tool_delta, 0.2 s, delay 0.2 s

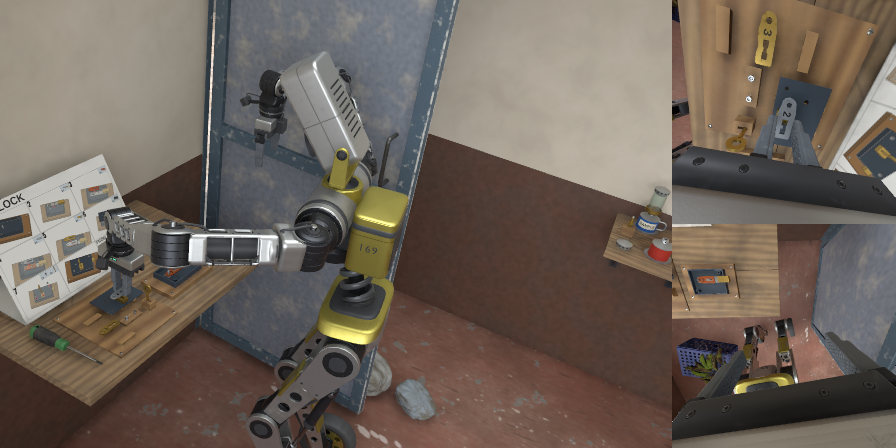R -74 853 1693, 0 100 0, 28 0 96, 110. L -397 1125 1365, 0 100 0, -88 0 47, 21. Base. Camera 2005, 8 53 85, 99 -14 0

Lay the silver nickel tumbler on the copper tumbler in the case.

R500500500 L405488500500500500479
